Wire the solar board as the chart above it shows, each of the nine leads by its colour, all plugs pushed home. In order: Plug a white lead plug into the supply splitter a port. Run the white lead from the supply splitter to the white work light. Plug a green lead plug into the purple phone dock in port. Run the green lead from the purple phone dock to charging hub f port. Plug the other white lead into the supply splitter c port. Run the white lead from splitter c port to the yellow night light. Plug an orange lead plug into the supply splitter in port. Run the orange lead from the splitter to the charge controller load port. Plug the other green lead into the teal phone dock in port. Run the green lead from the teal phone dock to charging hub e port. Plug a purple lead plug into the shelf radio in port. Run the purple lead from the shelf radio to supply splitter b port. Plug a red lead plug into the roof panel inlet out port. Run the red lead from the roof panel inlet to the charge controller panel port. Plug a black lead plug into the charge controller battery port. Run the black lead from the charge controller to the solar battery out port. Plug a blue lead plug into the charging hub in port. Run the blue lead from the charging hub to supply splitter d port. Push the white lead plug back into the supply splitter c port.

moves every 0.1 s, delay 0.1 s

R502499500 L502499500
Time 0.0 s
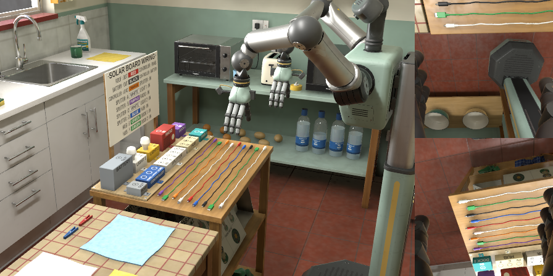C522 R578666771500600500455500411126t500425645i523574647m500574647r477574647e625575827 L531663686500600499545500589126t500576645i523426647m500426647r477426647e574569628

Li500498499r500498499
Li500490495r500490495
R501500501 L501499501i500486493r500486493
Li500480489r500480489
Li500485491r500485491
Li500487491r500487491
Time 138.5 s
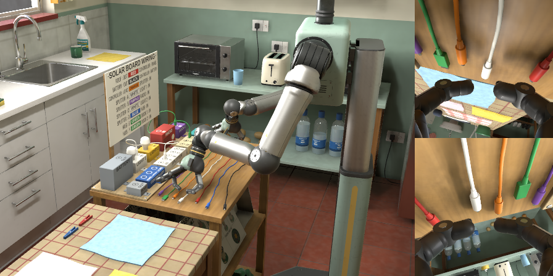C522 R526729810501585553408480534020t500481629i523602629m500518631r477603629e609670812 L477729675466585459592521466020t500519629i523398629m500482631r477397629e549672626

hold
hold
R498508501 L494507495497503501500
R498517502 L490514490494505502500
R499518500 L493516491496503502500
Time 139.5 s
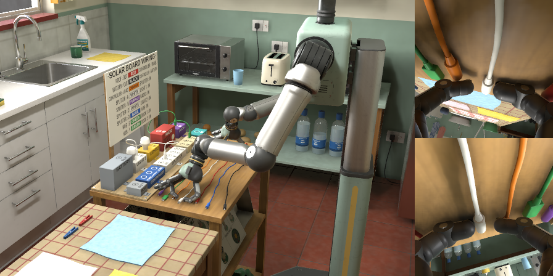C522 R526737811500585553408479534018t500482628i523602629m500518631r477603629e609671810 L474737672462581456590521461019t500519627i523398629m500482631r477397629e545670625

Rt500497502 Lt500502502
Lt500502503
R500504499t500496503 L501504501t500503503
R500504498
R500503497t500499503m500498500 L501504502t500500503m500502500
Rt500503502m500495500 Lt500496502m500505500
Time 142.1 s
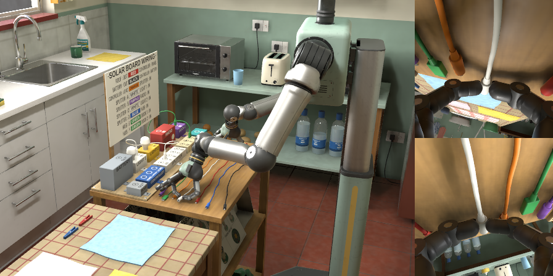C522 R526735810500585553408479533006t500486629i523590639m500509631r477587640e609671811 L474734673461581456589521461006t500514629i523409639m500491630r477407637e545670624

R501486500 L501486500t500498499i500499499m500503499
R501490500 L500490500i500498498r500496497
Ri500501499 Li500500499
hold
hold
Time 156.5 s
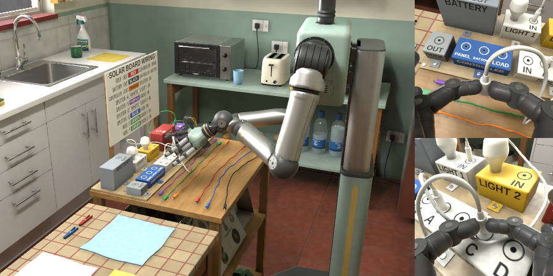C522 R460722766411536473471501596005t500486630i523577645m500509631r477577646e598682770 L469700706421560514518500598006t500514628i523422645m500490632r477418644e564680632

hold
R501502500t500515490m500477484
R501500500m500478485
Rt500511493i500507497m500484489r500505498
R501499500t500503497i500517491m500496496r500516491
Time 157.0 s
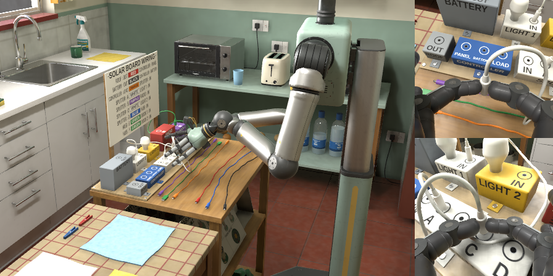C522 R460722766411536473471501596005t500486630i523578645m500509631r477577646e598682770 L469700706421560514518500598006t500514628i523422645m500490632r477418644e564680632

Rt500498499i500519489m500505499r500518490
R501499500t500497499i500516489m500506499r500523485
Rt500496499i500511491m500506500r500519485
Rt500497500i500507494r500513488
Rt500499500m500501500r500511489
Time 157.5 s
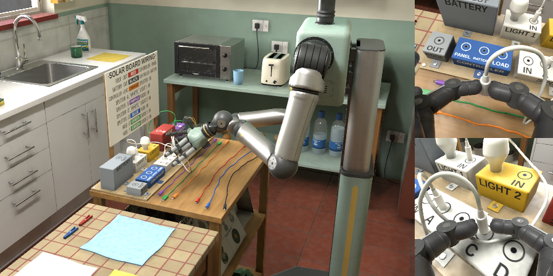C522 R460722766411536472471502596013t500484629i523600631m500515630r477599632e598683770 L469700706421560514518500598006t500514628i523422645m500490632r477418644e564680632

Rr500510490
R500495499r500504496
R500491499501500500500r500499501
R499492499501500499500r500497503
R497496498
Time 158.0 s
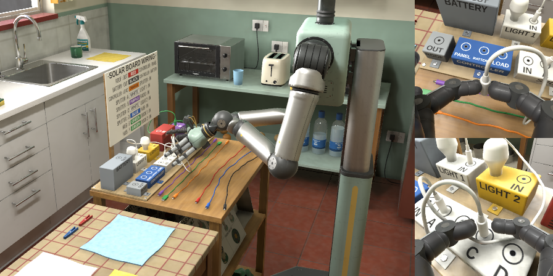C522 R460720766411537473471501596014t500483629i523602629m500515630r477604628e599683770 L469700706421560514518500598006t500514628i523422645m500490632r477418644e564680632

hold
hold
hold
R499498499
R497499498t500501500m500499500r500500499
Rt500505500m500495500
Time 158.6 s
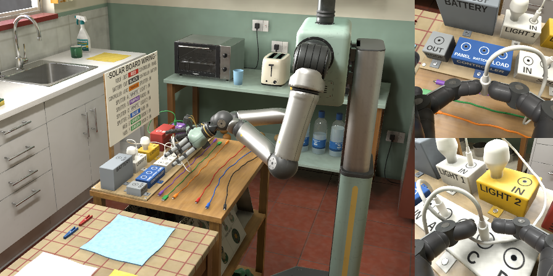C522 R459719765411537473471501596014t500483629i523602629m500515630r477603629e597682770 L469700706421560514518500598006t500514628i523422645m500490632r477418644e564680632

R500499499
Rm500495500r500502498
Rt500504500m500495500
Rt500501499i500499501m500496498r500503497
Rt500503498i500494505m500493496r500499500
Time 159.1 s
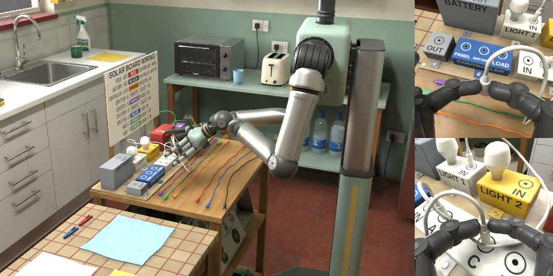C522 R458719765411537473471501596005t500488629i523602629m500511631r477599632e597682770 L469700706421560514518500598006t500514628i523422645m500490632r477418644e564680632

Rt500504497m500492495r500496503
R501500500i500494505r500495504
R502501501i500494505r500496503
R503502501i500493505r500497502
R503505501t500505498i500493505m500492496
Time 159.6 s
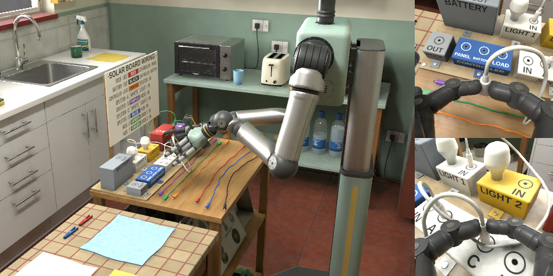C522 R458719765411537473471501596003t500488628i523595636m500509630r477591639e597682770 L469700706421560514518500598006t500514628i523422645m500490632r477418644e564680632

R503507501t500506497i500493504m500490495
R503507501500500499500i500493504m500489494r500501499
R502506500t500507496i500494504m500488493
Rt500508496i500493504m500486492
hold
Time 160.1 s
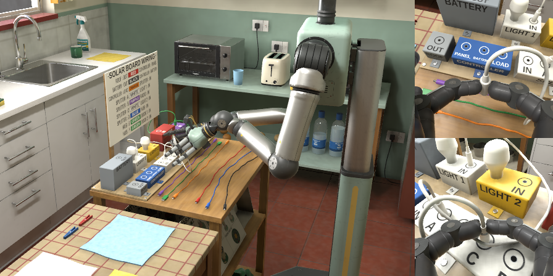C522 R458720765411537473471501596002t500489627i523585642m500509629r477585642e597682770 L469700706421560514518500598006t500514628i523422645m500490632r477418644e564680632

Ri500498501m500487493 L500499500
Ri500499500
hold
R503506500
R504506501i500498501
R504507501
R504509501 Lt500494497m500511493
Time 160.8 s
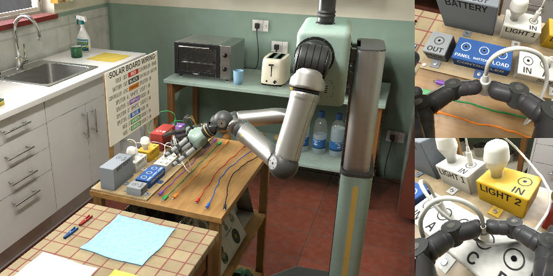C522 R459720765411537473471501596002t500489627i523580644m500509629r477584643e597682770 L469700706421560514518500598006t500514628i523422645m500490632r477418644e564680632

R505511501
R505513501
R505515501
R505516501
R505517501
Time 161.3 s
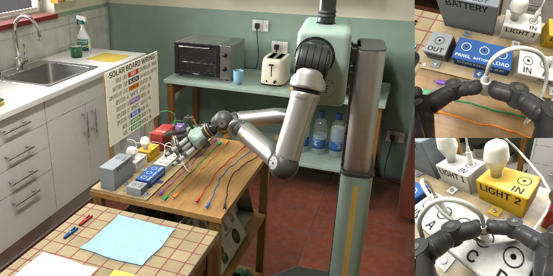C522 R459720765411536473471501596002t500489627i523579645m500509629r477584643e597682770 L469700706421560514518500598006t500514629i523422645m500491631r477418644e564680632

hold
hold
R506516500
hold
R506517500
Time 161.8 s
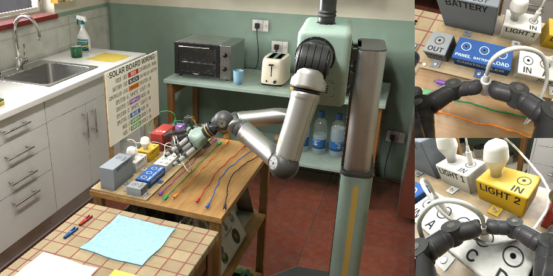C522 R459720765411536473471501596002t500489627i523579645m500509629r477584643e597682770 L469700706421560514518500598006t500514629i523422645m500491631r477418644e564680632

R506518500
R506519500
hold
hold
R506518500
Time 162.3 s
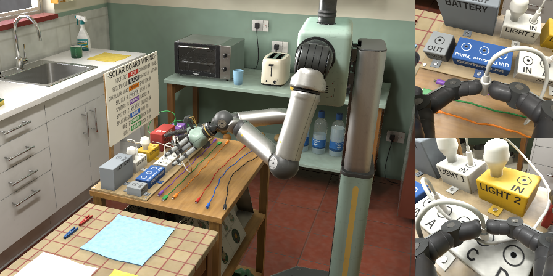C522 R460720765411536473471500596002t500489627i523579645m500509629r477584643e598682770 L469700706421560514518500598006t500514629i523422645m500491631r477418644e564680632

hold
R506518501
hold
R505518501
hold
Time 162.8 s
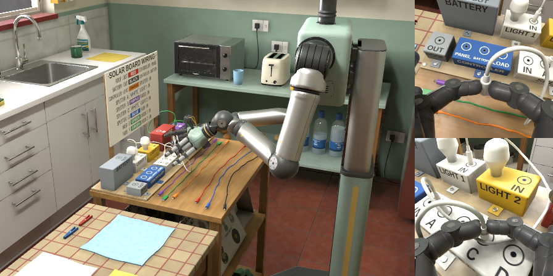C522 R460720765411536473471500596002t500489627i523579645m500509629r477584643e598682770 L469700706421560514518500598006t500514629i523422645m500491631r477418644e564680632

hold
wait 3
R503509500
R501501500i500499500
R500500500t500504498i500506497m500491495
Rt500498500i500514492m500501499r500511493
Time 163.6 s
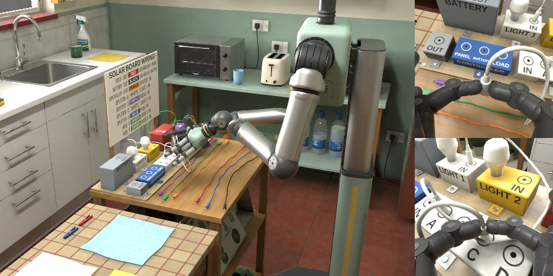C522 R459720765412538473471501596002t500489627i523578645m500509629r477584643e598682770 L469700706421560514518500598006t500514629i523422645m500491631r477418644e564680632

Rt500493501i500518490m500507501r500517487
Rt500493502i500515490m500508502r500516488
Rt500493502i500512491m500508502
R501499500t500496501i500508493m500504501r500507494
Rt500499500m500501500
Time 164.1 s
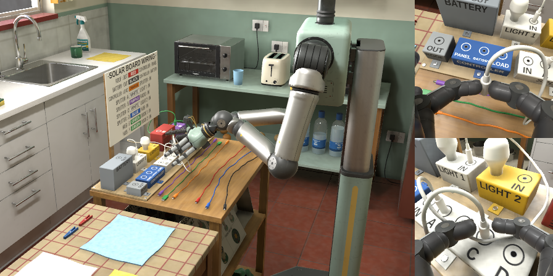C522 R460720765412538473471501596017t500482629i523599632m500517631r477600632e598683770 L469700706421560514518500598006t500514629i523422645m500491631r477418644e564680632

R503497500r500502498
R512491503501500499500t500496500m500503500r500502498 Lm500510494
R521483506501500497500t500493500m500507499
R527475508502500493500t500489502m500510500r500503497
R527468508503500491500t500490500m500509500
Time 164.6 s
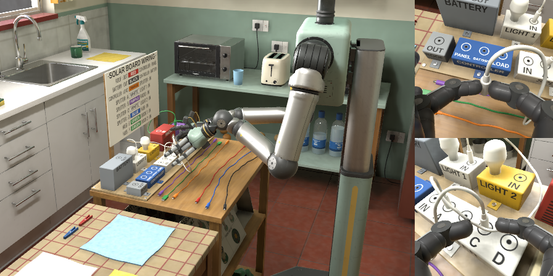C522 R466715767413542473471501596025t500478629i523602629m500521631r477600631e603683770 L469700706421560514518500598006t500514629i523422645m500491631r477418644e564680632

R525463507503500490500t500493500e508499513
R522460506504499490500
R521469501509497493500
R519481497514495498500m500501500
R517488494516494500500
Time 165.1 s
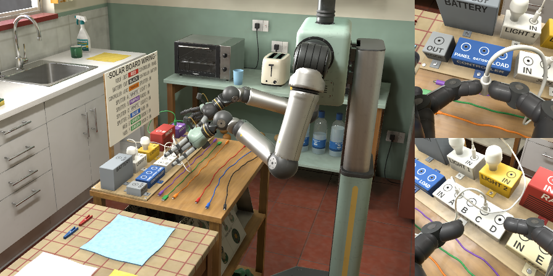C522 R478699770421556477470497595041t500470629i523602629m500528631r477600631e608683776 L469700706421560514518500598006t500514629i523422645m500491631r477418644e564680632

R516493494517493501500
R515496494517493501500
R514498494517493500500
R514499494517493499500
R513500494517493499500
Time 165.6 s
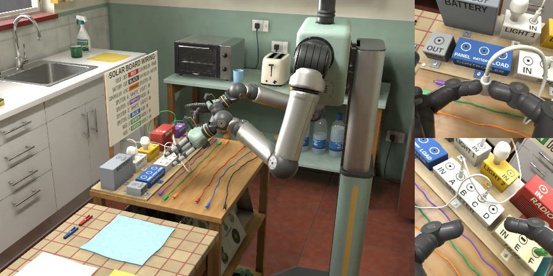C522 R487695767423562487457464583042t500469629i523602629m500529631r477600631e616682781 L469700706421560514518500598006t500514629i523422645m500491631r477418644e564680632

R513501494516492499500
R513502494516492498500
R512502494517493497500
R512502494517492497500
R512503494516492497500
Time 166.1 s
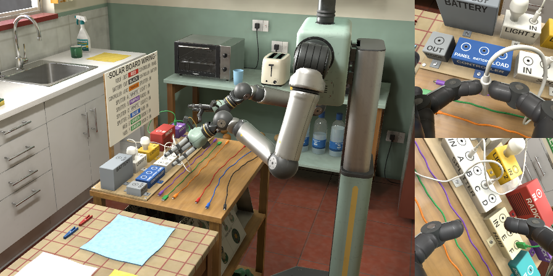C522 R493697764426568497445443561042t500469629i523602629m500529631r477600631e619680792 L469700706421560514518500598006t500514629i523422645m500491631r477418644e564680632

R512504494516492496500
R512505494516492495500
R512505493516492494500t500503500m500498500r500502498
R511505494515492494500t500506500m500495500
R511505494515491493500m500491500
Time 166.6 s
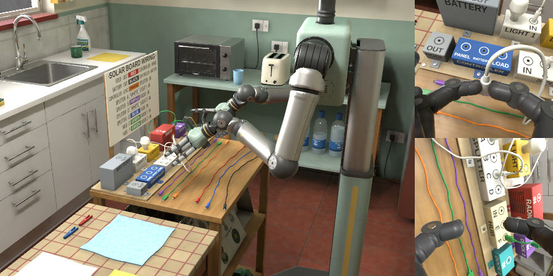C522 R500700762432573508432434532040t500470629i523602629m500528631r477600632e611671811 L469700706421560514518500598006t500514629i523422645m500491631r477418644e564680632

R511506494515491492500m500495500
R511506494514492492500t500503500m500495500r500503497
R510506494514492492500m500496500
R510505494514491491500t500502500
R509505495513491490500t500503500
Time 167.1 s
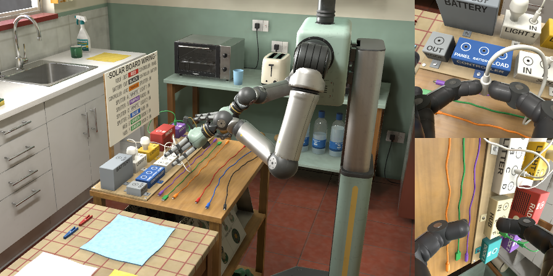C522 R505703760441578520420440502026t500476629i523602629m500520631r477599632e599664817 L469700706421560514518500598006t500514629i523422645m500491631r477418644e564680632

R508505496512492491500t500504500
R507504497510493493500t500501499m500498499
R505503498507495494500t500503498i500497503m500493497r500502498
R503501499504498497500t500502500i500501500m500499500r500504497
Rt500503499i500499501m500497499r500503497
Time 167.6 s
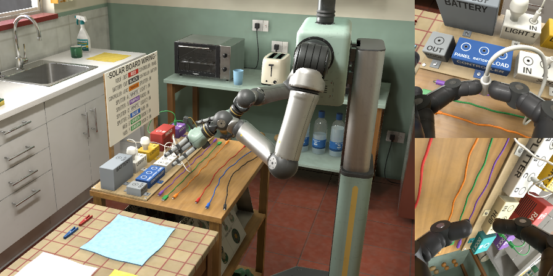C522 R508706759450582527414453481019t500479628i523602630m500515629r477598633e596667812 L469700706421560514518500598006t500514629i523422645m500491631r477418644e564680632

R500499500500500500500t500501501i500501499m500503502r500504496
Rm500503501r500502498
Ri500503497 Lt500493496m500509495
hold
hold
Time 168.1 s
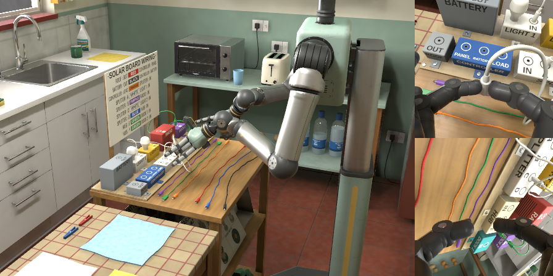C522 R508706759450582528414453481020t500480629i523600631m500518631r477603629e595668812 L469700706421560514518500598006t500514629i523422645m500491632r477418644e564680632

B500499497
B501496487
B503491473
B504486460
B504481448
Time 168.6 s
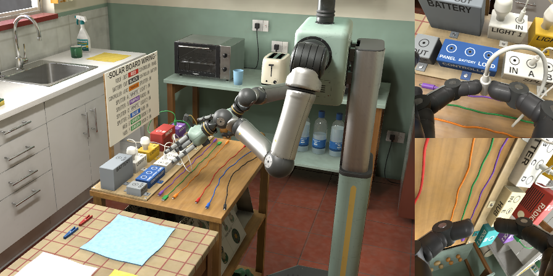C522 R511705767451582531413454486020t500480629i523600631m500518631r477603629e599668814 L469700717422560519523500597006t500514629i523422645m500490632r477418644e562680636

B504478439
B505476432
B506475429
B506474425
B505475427
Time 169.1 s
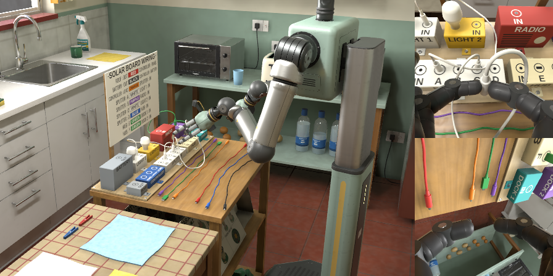C522 R532706804460582541412453508020t500480629i523600631m500518631r477603629e627668827 L478700766429560537546500589006t500514629i523422645m500490632r477418644e549680663

B505476432
B504479440
B504483450
B503487460
B502492475
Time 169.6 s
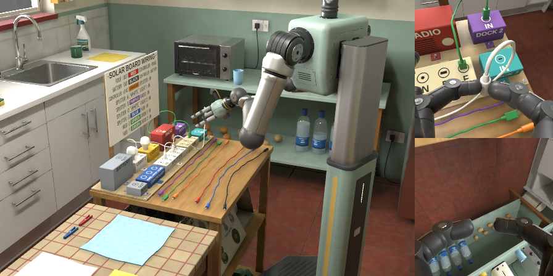C522 R559706833471582549416453528020t500480629i523600631m500518631r477603629e659668834 L498700808440560552565500576006t500514629i523422645m500490632r477418644e542680693

B501496489
hold
hold
hold
hold
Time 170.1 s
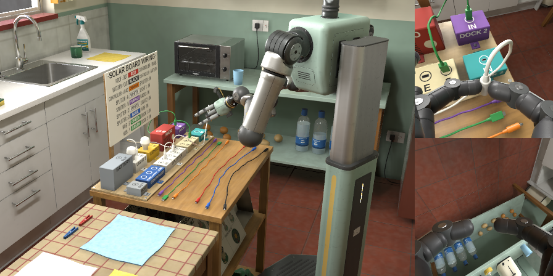C522 R563705836472582550417453530020t500480629i523600631m500518631r477603629e664668834 L501700813441560554568500574006t500514629i523422645m500490632r477418644e542680699

hold
hold
hold
hold
L492495493502497497500
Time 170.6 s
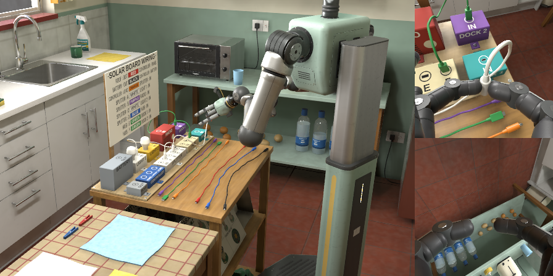C522 R563706836472582550417453530020t500480629i523600631m500518631r477603629e664668834 L501700813441560554568500574006t500514629i523422645m500490632r477418644e542680699

L482492486504493493500
L472490481504490490500
L465490478502487490500e502501498
L460492476499486491500e494499505
L458493477497485492500e486496510
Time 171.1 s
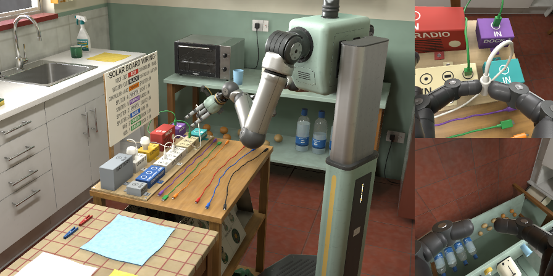C522 R563705836472582550417453530020t500480629i523600631m500518631r477603629e664668834 L487696804442566547553487584006t500514629i523422645m500490632r477418644e543680696

L458495478496484493500e475491512
L458496478495483495500t500492495m500511494e464486511
L460498478494484497500t500493495i500501500m500510494
L461499479494484498500t500492495m500511494
L463501480494483500500t500493495m500510494r500501500
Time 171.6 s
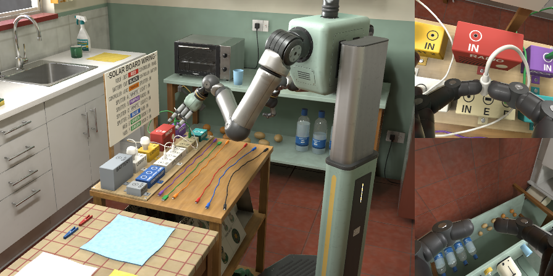C522 R563706836473582550417453530020t500480629i523600631m500518631r477603629e664667834 L464695792438575523525491596006t500513629i523423645m500490632r477418644e529674701

L465503482494483501500
L467504483494483502500t500492494i500499500m500513492
L471505484495484503500t500493495m500511494r500502501
L473506484495483505500r500503501
L476508486496483506500t500494496m500510495
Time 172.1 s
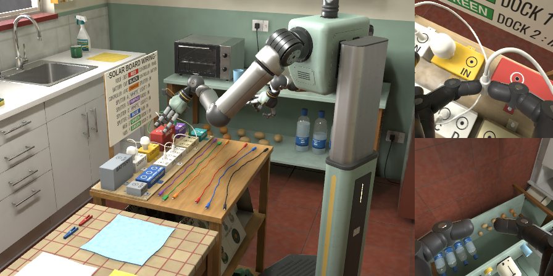C522 R563706836473582550417453530020t500480629i523600631m500518631r477603629e664667834 L445698782433574495493501600006t500513629i523422645m500490632r477420644e511662706

L478509487497484507500t500493496m500511494
L482511489497485507500t500494496m500510495r500501500
L485512490498485508500m500510494
L488511492499486509500t500493495m500511493
L492509494500489508500t500494496m500510494
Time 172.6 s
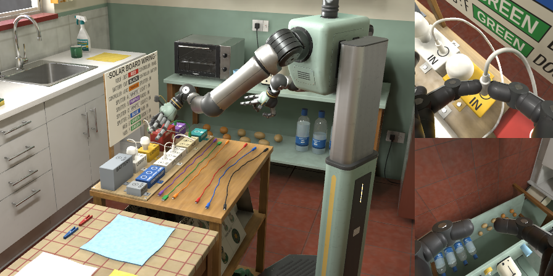C522 R563706836473582550417453530020t500480629i523600631m500518631r477603629e664667834 L434704775429564470463503593005t500513629i523422645m500490632r477423645e506655716

L495506496500492506500t500493496m500511494
L499503497t500494496m500510494
L501500498
hold
hold
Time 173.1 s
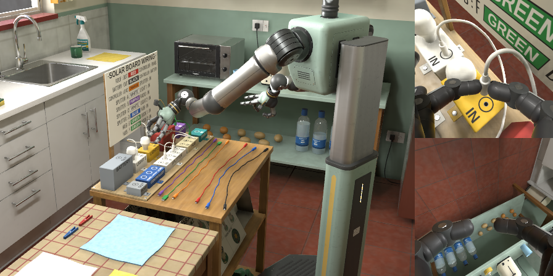C522 R563706836472582550417453530020t500480629i523600631m500518631r477603629e664667834 L431707773428559462454500589006t500513629i523422645m500490632r477423645e507655723

hold
L502503503500494499500e505499516
L503508505500488499500
L504509507499486499500m500511493
L505508506499487498500
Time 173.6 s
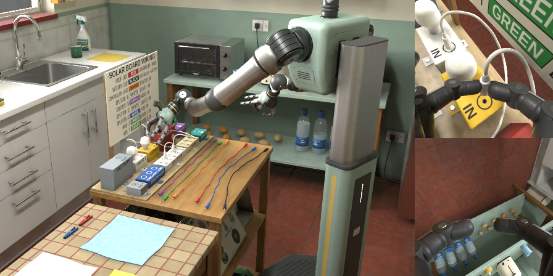C522 R563706836473582550417453530020t500480629i523600631m500518631r477603629e664667834 L432710774434559454443501582006t500513629i523422645m500490632r477423645e509655730

L504508503t500492495m500513492
L502508499500498500500t500491494m500515490
L501505497t500494496i500501500m500510494
hold
hold
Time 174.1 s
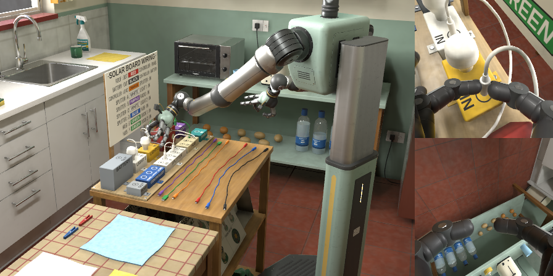C522 R563705836472582550417453530020t500480629i523600631m500518631r477603629e664667834 L433714775440560448436502577006t500513629i523423645m500490632r477423645e515654741

Li500499500
hold
hold
L501498498
hold
L501498498
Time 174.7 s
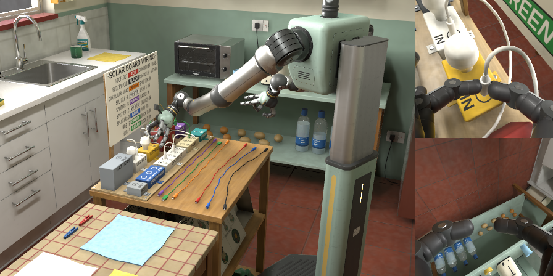C522 R563706836473582550417453530020t500480629i523600631m500518631r477603629e664667834 L433714775439560448436502577006t500513629i523422645m500490632r477423645e515654741

hold
hold
hold
L500501498500501499500
L499503498499501499500
L500503498
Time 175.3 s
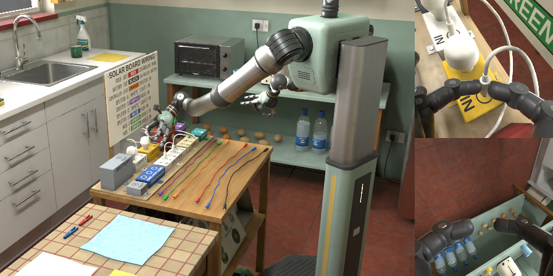C522 R563706836472582550417453530020t500480629i523600631m500518631r477603629e664667834 L432715775440560448437503577006t500513629i523422645m500490632r477423645e515654741

L501502499t500494497m500512493
L501502499
L501502499
L501501499
Lt500493496m500513492
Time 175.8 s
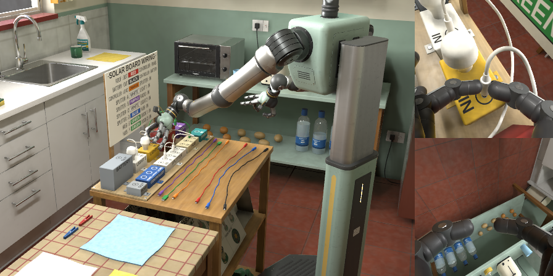C522 R563706836472582550417453530020t500480629i523600631m500518631r477603629e664667834 L432716775439560448437503577005t500514629i523422645m500491632r477423645e516654742

Lt500491495m500514490
Lt500490494m500516489
Lt500489494m500518488
Lt500488493m500520486
hold
L503500500t500489493m500518487
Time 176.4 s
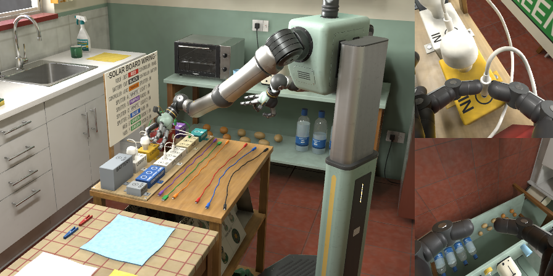C522 R563706836472582550417453530020t500480629i523600631m500518631r477603629e664667834 L432716775439560448437503577005t500514629i523422645m500491632r477423645e516654742

L505500501501499500500t500490494m500517489
L506500502502499501500m500516490
L506501502501499501500t500491495m500515491
L504500501500499501500m500514491
L502500500
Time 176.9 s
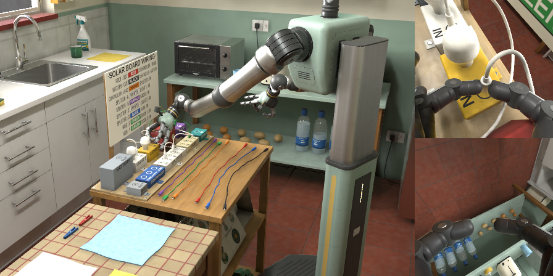C522 R563706836472582550417453530020t500480629i523600631m500518631r477603629e664667834 L433717776440560448436501576005t500514629i523422645m500491632r477423645e517654743

Lt500492495
Lm500513492
Lt500490494i500499500m500515490r500498500
L501500499500500501500t500486491i500498499m500522484r500497499
L501500499499500502500t500484490i500499499m500524482r500499500
L502501499t500484489m500525481
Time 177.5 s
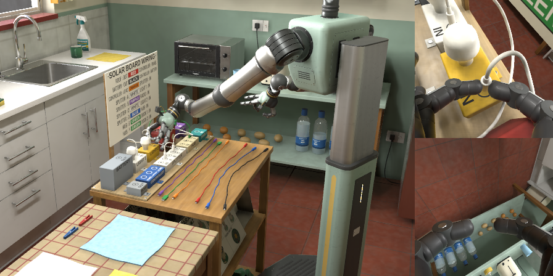C522 R563706836472582550417453530020t500480629i523600631m500518631r477603629e664667834 L434717776439560448435500576005t500514630i523421645m500491632r477421645e517654743

L502502499i500501500r500501500
L502504499r500501500
L502505499
L502505499
L502505499499500500500
